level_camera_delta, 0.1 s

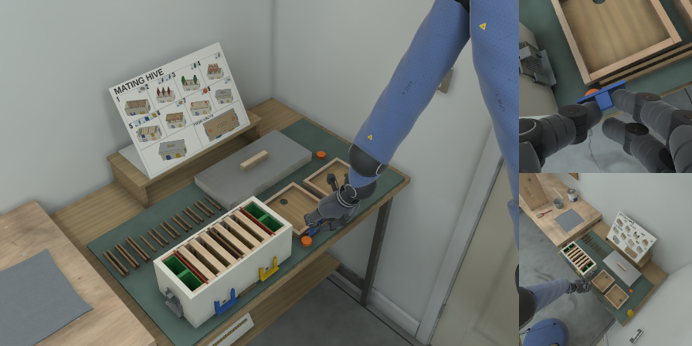R 166 1074 990, -26 90 35, 94 16 30, 3, tips 0 -14 176, 15 15 179, -15 8 177. Base. Camera 1189, -1 66 75, 100 1 0

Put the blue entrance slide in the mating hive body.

R477492453500500501497t500503499i500494498m500500500 B500500500
